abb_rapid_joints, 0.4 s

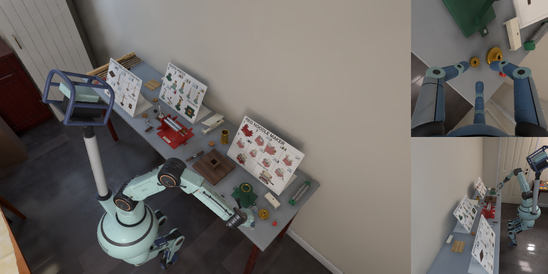R joints 63 33 92 58 47 -40, 372 -483 67, 57 -1 -82, 40 -87 29, 45, tips 0 -30 147, 27 15 146, -27 16 147. Torso joints 196. Base. Camera -186 -750 1396, 44 48 -76, 72 -69 -2
MoveAbsJ [62.7,32.5,92.0,58.2,47.4,-40.2], vmax, fine, tool0;
g_MoveTo 45.3;
Set_thumb [0.0,-30.3,146.9];
Set_index [26.9,15.1,146.4];
Set_middle [-26.6,15.5,146.5];
Set_torso [195.7];
Set_base [0.0,0.0,0.0];

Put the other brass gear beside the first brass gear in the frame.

MoveAbsJ [62.0,33.6,91.7,59.1,46.4,-40.7], vmax, fine, tool0;
g_MoveTo 45.7;
Set_index [26.1,15.2,146.2];
Set_middle [-27.1,15.4,146.5];
Set_base [0.1,0.2,0.0];
